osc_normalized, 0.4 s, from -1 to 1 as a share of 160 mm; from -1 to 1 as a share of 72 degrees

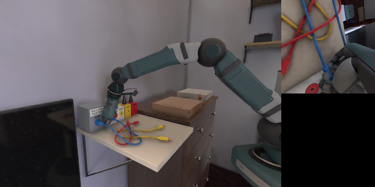R 614 -338 35, 2 -69 -72, 50 63 -59, 3, tips 19 33 107, 19 57 108, 6 45 62. Base. Camera 586 352 298, -17 -97 -19, -98 17 0

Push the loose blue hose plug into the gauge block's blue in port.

[0.006, -0.005, -0.002, 0.000, 0.000, 0.000, 1.00, 0.000, 0.000, 0.000, 0.000, 0.000, 0.000, 0.000, 0.000, 0.000, 0.000, 0.000, 0.000]
